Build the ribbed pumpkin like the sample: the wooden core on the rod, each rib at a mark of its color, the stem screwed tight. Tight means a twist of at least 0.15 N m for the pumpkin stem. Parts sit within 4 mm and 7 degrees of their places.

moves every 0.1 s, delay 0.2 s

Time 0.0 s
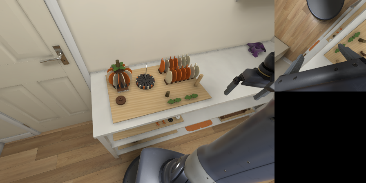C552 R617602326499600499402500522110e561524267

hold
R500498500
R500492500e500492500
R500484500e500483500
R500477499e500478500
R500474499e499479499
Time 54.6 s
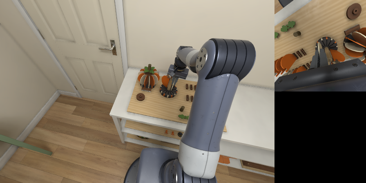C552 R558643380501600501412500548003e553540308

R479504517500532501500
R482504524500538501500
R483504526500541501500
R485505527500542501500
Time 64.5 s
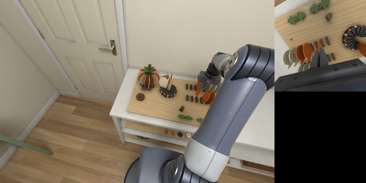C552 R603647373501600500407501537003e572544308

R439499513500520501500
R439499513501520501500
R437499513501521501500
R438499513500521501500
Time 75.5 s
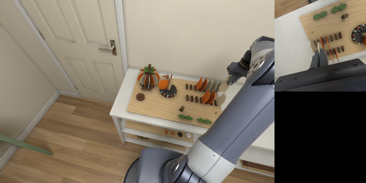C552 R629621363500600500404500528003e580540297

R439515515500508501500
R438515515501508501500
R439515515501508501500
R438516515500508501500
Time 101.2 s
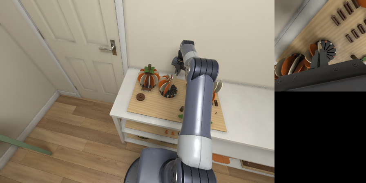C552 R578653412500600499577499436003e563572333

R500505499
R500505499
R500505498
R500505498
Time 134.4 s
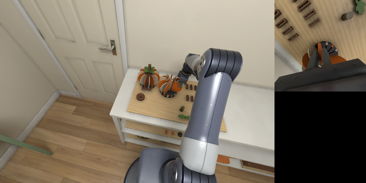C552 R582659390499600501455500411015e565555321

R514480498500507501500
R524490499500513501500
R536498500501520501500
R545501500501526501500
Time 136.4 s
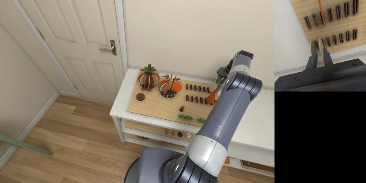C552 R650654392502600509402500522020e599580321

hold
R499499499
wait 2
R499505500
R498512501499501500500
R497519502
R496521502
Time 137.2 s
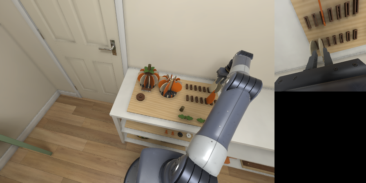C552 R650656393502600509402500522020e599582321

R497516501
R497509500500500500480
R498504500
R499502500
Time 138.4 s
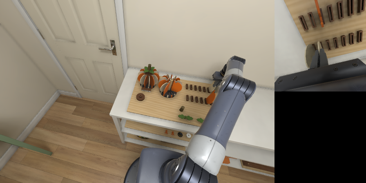C552 R648664394502600508403500523003e598585323

R499472499
R497463498500499500500
R489460497500496500500
R478463495500492500500
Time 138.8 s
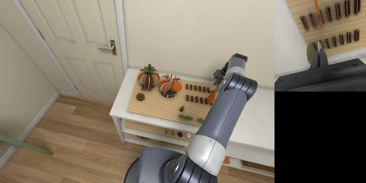C552 R648654393502600508402500522003e597580321

R463468491500486500500
R451473488500481500500
R443475486500479500500
R441474486500478500500
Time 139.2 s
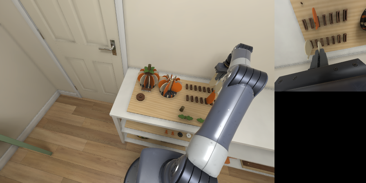C552 R636641391501600509400500507003e588562316

R441473486500478500500
R442474486499478500500
R443475486499479501500
R445477486500480501500
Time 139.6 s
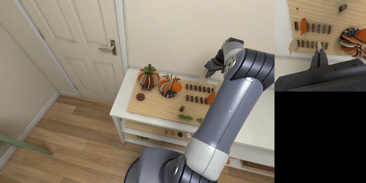C552 R611631385499600509403501474003e574545307

R449485489500481500500
R455498493500484500500
R465518500500489501500
R473535504500493501500
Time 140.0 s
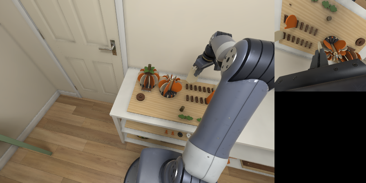C552 R587624380496600508416501445003e564537301

R483544507500496500500
R490544508
R494538507500500500500
R495529505
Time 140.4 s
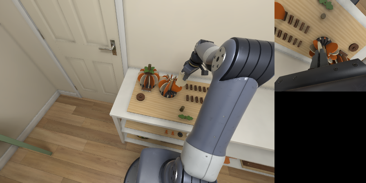C552 R578638383495600507420500439003e562541308

R497519503
R499511502
R500505500
hold
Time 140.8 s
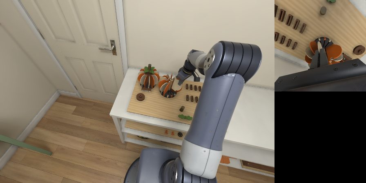C552 R576650385495600507420500440003e562546313

R500499499
hold
hold
hold
R501499498
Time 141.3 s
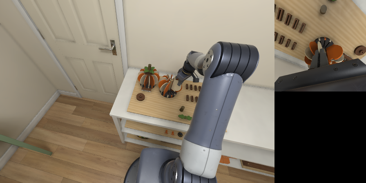C552 R576651385495600507420500440003e562546313

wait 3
R501500499
R501503500
R501504500
R501504499
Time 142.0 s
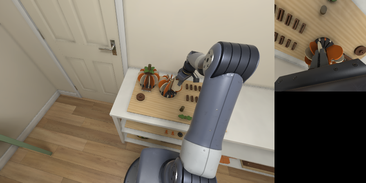C552 R577651385495600507420500440003e563546313

R501504498
R500505499
R500505499
R500504499
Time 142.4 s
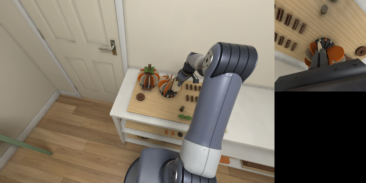C552 R577653385495600507420500440003e563547314

R500504499
R500504499
R500505499
R500505499
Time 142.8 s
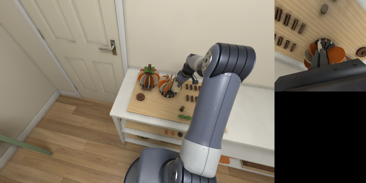C552 R577656385495600507420500440003e563548315

R500504499
R500504499
R500504499
R501504499
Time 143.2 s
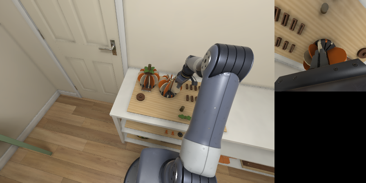C552 R577658385495600507420500440003e563549316

R501504499
R500505499
R500504499
R500503499
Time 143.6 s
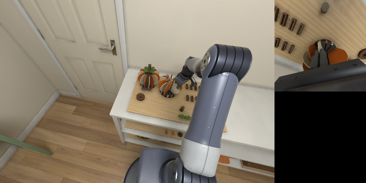C552 R577660385495600507420500440003e564550317

R500502499
R500503499
hold
R500499499
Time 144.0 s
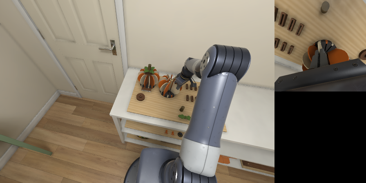C552 R577661385495600507420500440003e564550317

hold
hold
hold
hold
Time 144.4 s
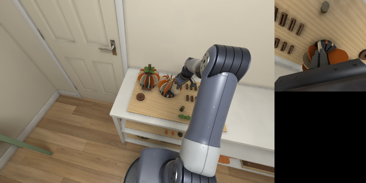C552 R577661385495600507420500440003e564550317

hold
R501499499500500500512
R501498499
hold
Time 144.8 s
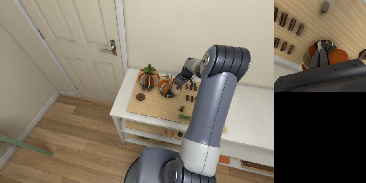C552 R577661385495600507420500440003e564550317

R500498499
R500493498
R501486496
R504477495
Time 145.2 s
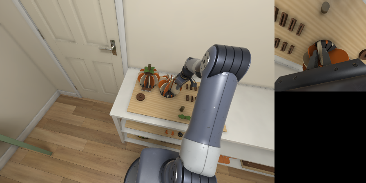C552 R577661385495600507420500440015e564550316

R508473494500501500505
R516481492499506500500
R526491489499511500500
R539499486499517500500
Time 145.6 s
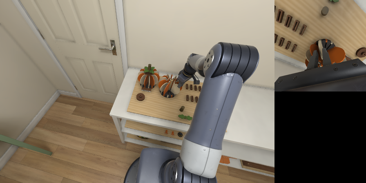C552 R579651384495600507419500441020e564545312

R549502484498521499500
R556503482498524499500
R558504480498526499500
R556504480497525499500
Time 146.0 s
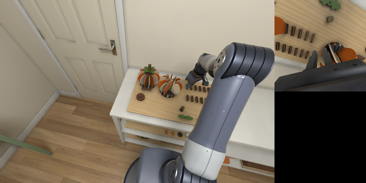C552 R601651377498600505405500469020e573546309

R552503482498523500500
R546502484498521500500
R538502486498517500500
R531502489499513499500
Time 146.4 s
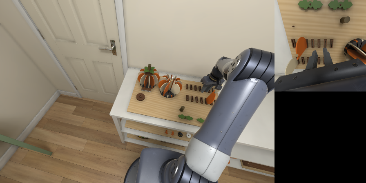C552 R621653370499600503400499501020e584550308

R524501491499510499500
R516500494499507500500
R509500496500505500500
hold
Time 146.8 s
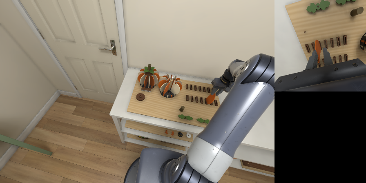C552 R633654366500600500402500519020e589553308

hold
hold
hold
hold
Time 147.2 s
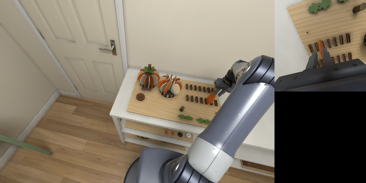C552 R635654366500600500403500522020e590553307

R499499500
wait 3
R499506499
R499513499
R498519500
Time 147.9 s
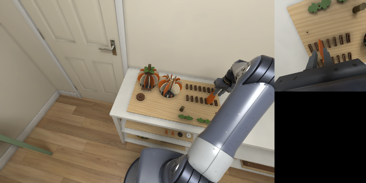C552 R634656366500600500403500522020e590554308

R497522501
R496517501
R497510500500500500480
R498504499
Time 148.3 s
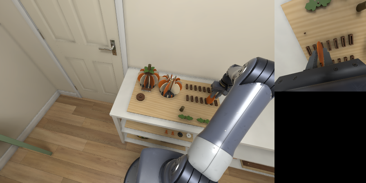C552 R633664366500600500402500522020e591557310

hold
hold
hold
hold
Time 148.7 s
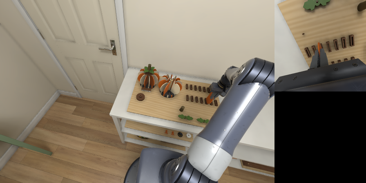C552 R633664366500600500403500522004e591558311

hold
hold
hold
R500493500
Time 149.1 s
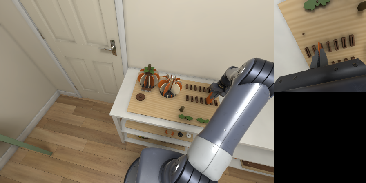C552 R633664366500600500403500522003e591558311

R500486500
R499475499
R497466499
R490460500500498500500
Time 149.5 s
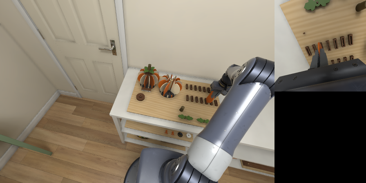C552 R633659366500600500403500522003e590555309

R480462501499496500500
R465467503500493500500
R452471505500491500500
R446473506500489500500
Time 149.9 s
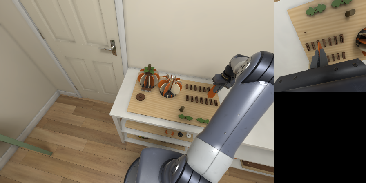C552 R624643367500600500401500517003e582547305

R446474506500489501500
R444474506500489501500
R445474506500489500500
R445475506500489500500
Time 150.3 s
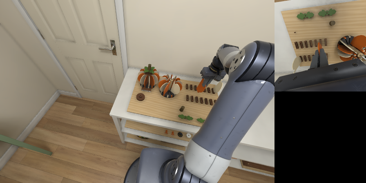C552 R598631371500600500400500498003e569538300

R449479505500490501500
R454490507500491501500
R461503510500493501500
R473522512500495500500
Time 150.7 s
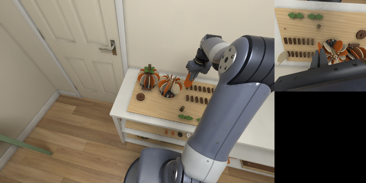C552 R577624374500600500401500484003e559534297

R482537513500497500500
R490543512
R496542511
R499534508
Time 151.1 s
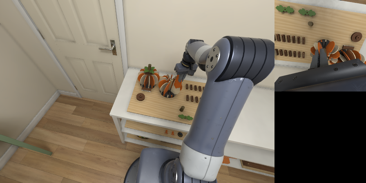C552 R570638379500600499402500480003e557539306

R499527506
R500517503
R500510501
R500504500
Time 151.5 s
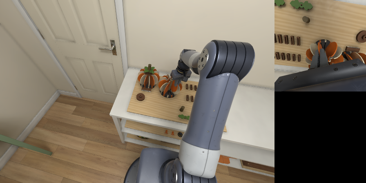C552 R570650382500600500402500480003e558545312

hold
hold
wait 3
R502499498
hold
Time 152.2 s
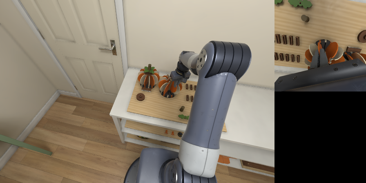C552 R570651382500600500402500480003e558545313

R501499499
hold
R500499499
hold
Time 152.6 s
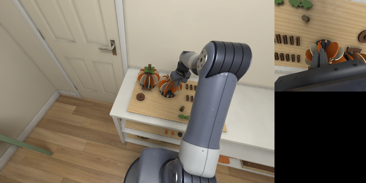C552 R570651382500600500402500480003e558545313

R500501498501500500500
R500504498502500501500
R500505499
R500504499
R500504499
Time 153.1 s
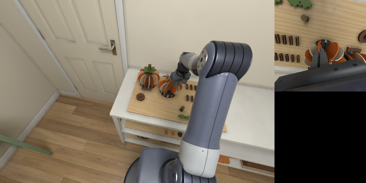C552 R570653382499600501402500480003e558545313

R501505499
R501505499
R500504499
R500504499
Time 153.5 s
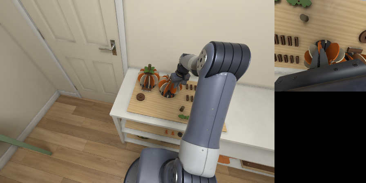C552 R570655382499600502402500480003e558546314

R500504499
R501504499
R501504499
R500505499
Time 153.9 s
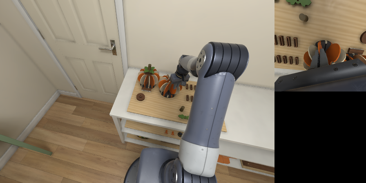C552 R570657382499600501402500480003e559547315

R500505498
R500504498
R500504498
R500504499
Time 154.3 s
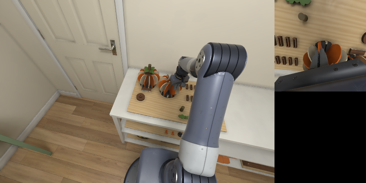C552 R570659382499600502402500480003e559548316

R500503499
R500502499
R500502499
R500502499
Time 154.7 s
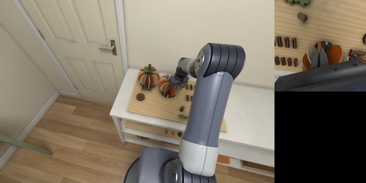C552 R570661382499600502402500480003e559549317

R500502499
hold
hold
hold
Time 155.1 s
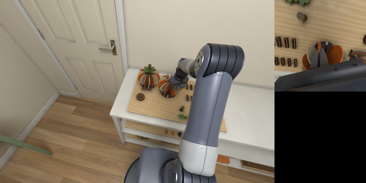C552 R570662382500600502402500480003e559549317

hold
R500501499500500500512
R500500499
hold
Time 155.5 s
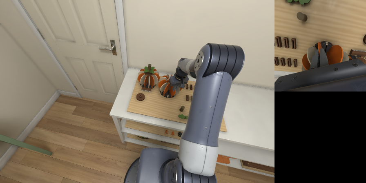C552 R570662382500600502402500480008e559549317

R500497498
R501493498
R501486498
R502475497
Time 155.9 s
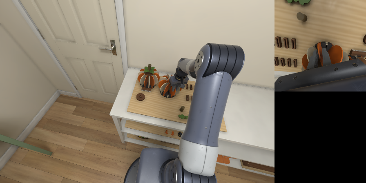C552 R570661381500600501402500480015e559548316

R505467496500500500505
R515469497501502500500
R527478500502504500500
R542491503502505500500
